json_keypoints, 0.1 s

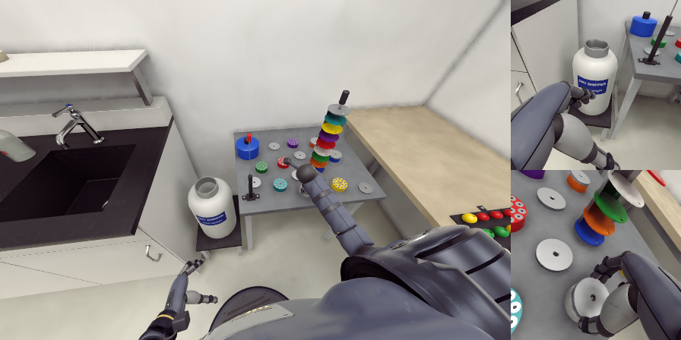R 473 -428 481, 2 -1 -100, 37 -93 2, 59, tips 13 8 124, 24 81 125, 6 82 125, -10 42 57, -22 42 52. L 261 81 510, 11 -63 -77, -98 -18 0, 96, tips 15 12 123, 21 -106 124, 4 -106 125, -13 -107 122, -28 -104 102. Base. Head -21 49. Camera 122 -27 1135, 61 -24 -75, -36 -93 0
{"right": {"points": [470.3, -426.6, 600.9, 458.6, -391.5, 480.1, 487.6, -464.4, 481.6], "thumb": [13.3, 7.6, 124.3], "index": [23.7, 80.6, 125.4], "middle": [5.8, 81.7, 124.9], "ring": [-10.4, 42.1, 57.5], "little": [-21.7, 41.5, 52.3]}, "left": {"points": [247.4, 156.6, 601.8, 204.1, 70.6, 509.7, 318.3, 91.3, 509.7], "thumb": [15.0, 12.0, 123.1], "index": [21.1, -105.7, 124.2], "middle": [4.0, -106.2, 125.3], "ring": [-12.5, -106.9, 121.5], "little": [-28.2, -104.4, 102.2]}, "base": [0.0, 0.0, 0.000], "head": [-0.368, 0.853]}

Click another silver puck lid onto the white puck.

{"right": {"points": [469.9, -426.3, 586.8, 460.3, -398.0, 466.4, 483.8, -457.0, 467.4], "thumb": [19.6, 64.9, 104.4], "index": [20.7, 51.5, 118.4], "middle": [5.5, 54.2, 116.2], "ring": [-10.4, 43.4, 56.5], "little": [-21.3, 41.6, 52.0]}, "left": {"points": [248.0, 156.2, 601.6, 204.6, 70.2, 509.5, 318.7, 90.9, 509.4]}, "base": [-0.1, 0.0, 0.000]}
